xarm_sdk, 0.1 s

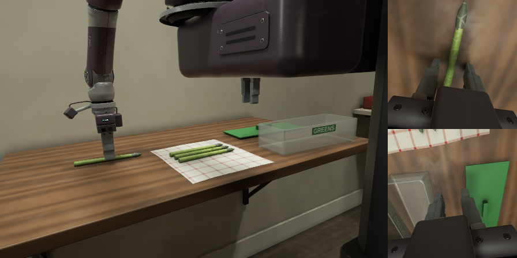R 432 -195 150, 1 0 -100, 100 0 1, 30. L 515 265 25, 0 -1 -100, -99 10 0, 42. Base. Camera -251 383 250, 86 -45 -22, -47 -88 -4
right.set_servo_cartesian([432.3, -195.0, 149.5, 179.4, -0.1, 90.3])
right.set_gripper_position(270)
left.set_servo_cartesian([514.7, 265.5, 25.1, 179.9, -0.3, -95.9])
left.set_gripper_position(384)
base.move(0.0, 0.0, 0.0)

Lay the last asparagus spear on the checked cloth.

right.set_servo_cartesian([432.3, -194.8, 149.6, 179.4, 0.0, 90.3])
left.set_servo_cartesian([514.1, 265.1, 17.6, 180.1, -0.2, -95.9])
base.move(-0.1, 0.1, 0.0)
